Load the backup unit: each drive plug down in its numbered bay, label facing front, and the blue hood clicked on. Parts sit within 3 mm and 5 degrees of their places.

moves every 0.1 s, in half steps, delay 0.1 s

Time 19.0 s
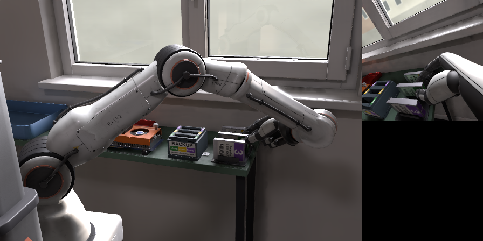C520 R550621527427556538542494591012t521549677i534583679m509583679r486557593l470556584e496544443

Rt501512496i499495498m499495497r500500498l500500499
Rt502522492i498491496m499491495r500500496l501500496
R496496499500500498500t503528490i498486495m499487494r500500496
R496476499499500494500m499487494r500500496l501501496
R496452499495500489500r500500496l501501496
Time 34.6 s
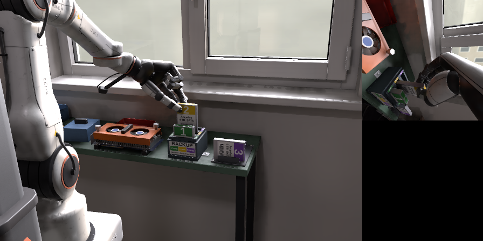C520 R496595540567571479531498595009t522552675i534583677m509583677r485561579l469559572e424502425

R498542499
R499544496
R499540496
R499522496
R497508497
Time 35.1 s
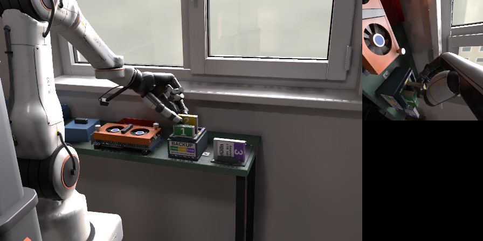C520 R496605540567571479531498595009t522552675i534583677m509583677r485561579l469559572e425502430

hold
hold
R500500498t501515495i498492497m499491496
R500500500t500505499i499497499m500497499
R500496502t500499500i500501500m500501500
R500492500500500502500t500499500m500501500
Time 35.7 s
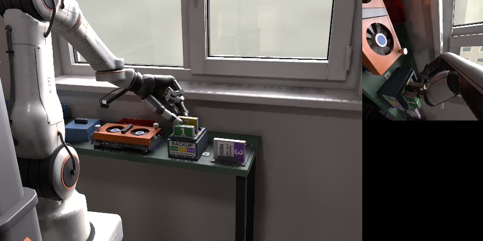C520 R496606540567571479531498595010t522552675i533583677m509583677r485561579l469559572e426502431

R501480498504500507500t500499500i500502500m500502500
R505468495506500515500t500499500i500502500
R512460491507500523500m500502500
R518454490511502528500t499497500i500502500m500503500r500498506l501497504
R525462486511502528500t499496501r500498505l501497508
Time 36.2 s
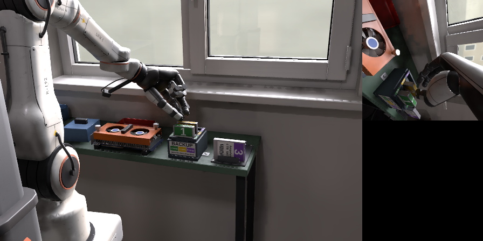C520 R497601540560578481531499595015t522549675i534586677m509586678r485561579l469559572e425502425

R531478483510500526500i500502501r500498510l500499506
R536490479510500526500t500497501l500499503
R540498476510500524500r500501505l500500502
R543502474510502524500r500500503l501500502
R543506474507502523500r500500503l501500502
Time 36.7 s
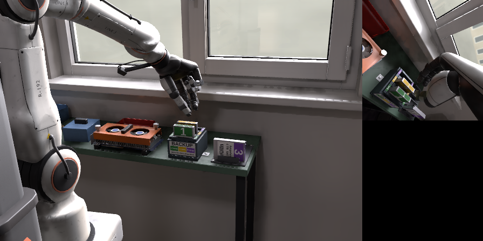C520 R505595536538592489532498595022t521545677i534588678m509588678r486558590l469556580e423502421

R547506473508500525500r500499502l501500502
R551508470510500526500r500499502l500500502
R556508468511500528500l500500502
R560510466511500530500
R567512462512502534500l501499501
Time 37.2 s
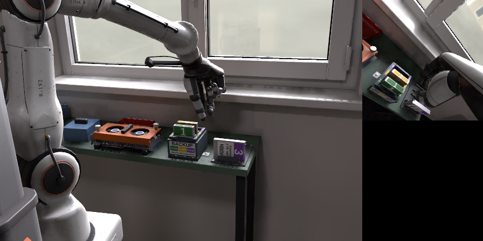C520 R518597529515599496533498594022t521545677i534588678m509588678r486557594l469556583e429502427

R571514461514502536500
R569514461514500534500
R569514461512500534500
R569516461510502535500
R569518461510502535500
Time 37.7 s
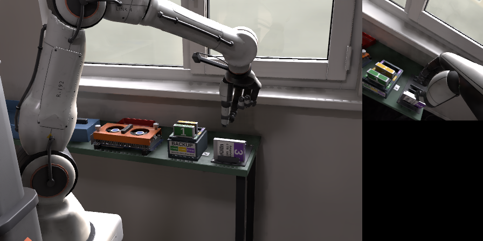C520 R535600521482598509534498594022t521545677i534588678m509588678r486557594l470555584e451507435

R565518462512500536500
R564520465512500536500
R556526468512502534500
R530536481510502535500
R508546490510500535500
